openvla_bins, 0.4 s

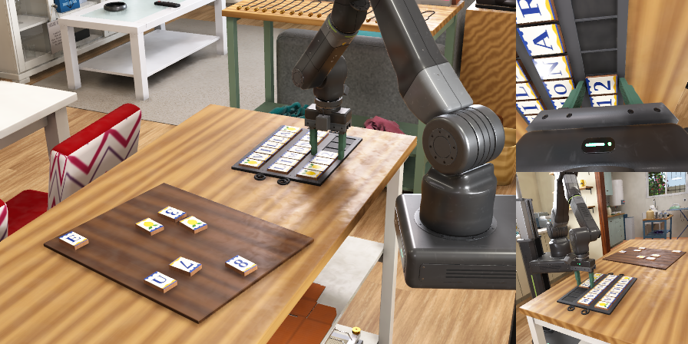R 181 -51 1981, 3 90 43, 90 17 -41, 64. Camera 834, -2 -90 -43

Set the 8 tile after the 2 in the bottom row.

125 113 114 129 130 128 146
